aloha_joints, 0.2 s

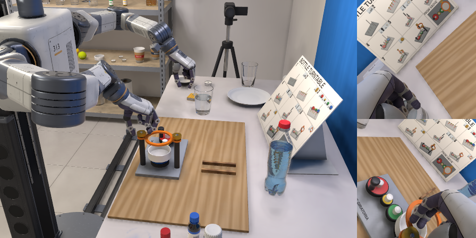R joints 100 43 -110 144 45 -69 87, 381 -71 149, 0 2 -100, 90 43 1, 35, tips 13 21 124, 23 72 125, 7 72 125, -10 42 57, -21 40 53. L joints 58 81 -63 129 58 -61 45, 470 308 152, 0 0 -100, -99 14 0, 14, tips 15 -26 124, 15 -68 126, 6 -43 74, -9 -40 66, -21 -39 59. Torso joints 641. Camera 632 -1004 689, -13 88 -46, 99 14 0
[1.019, 1.415, -1.104, 2.252, 1.013, -1.071, 0.794, 0.15, 0.015, -0.026, 0.124, 0.015, -0.068, 0.126, 0.006, -0.043, 0.074, -0.009, -0.040, 0.066, -0.021, -0.039, 0.059, 1.741, 0.747, -1.913, 2.505, 0.790, -1.210, 1.511, 0.37, 0.013, 0.021, 0.124, 0.023, 0.072, 0.125, 0.007, 0.072, 0.125, -0.010, 0.042, 0.057, -0.021, 0.040, 0.053, 0.641]

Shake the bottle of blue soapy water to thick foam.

[1.019, 1.416, -1.104, 2.253, 1.013, -1.070, 0.794, 0.15, 0.015, -0.027, 0.124, 0.015, -0.067, 0.125, 0.006, -0.043, 0.073, -0.010, -0.040, 0.066, -0.021, -0.039, 0.059, 1.777, 0.751, -1.880, 2.512, 0.854, -1.219, 1.497, 0.36, 0.015, 0.022, 0.125, 0.023, 0.072, 0.126, 0.007, 0.071, 0.125, -0.010, 0.040, 0.062, -0.021, 0.039, 0.055, 0.641]
